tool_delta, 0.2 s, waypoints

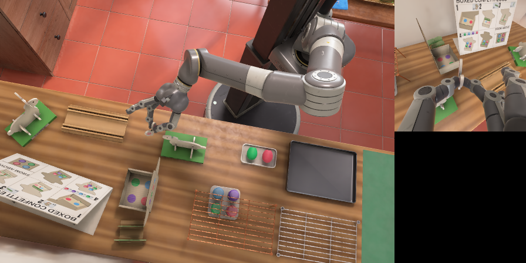R -87 1092 352, -50 66 -56, -76 -3 65, 0, tips 0 -12 174, 30 99 175, 0 10 177, -30 103 173. Base. Camera 1315, 6 96 29, 100 -6 0

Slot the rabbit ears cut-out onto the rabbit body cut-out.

R493481488514498488501t500527484i500500500m500458472r500505496 B500500500
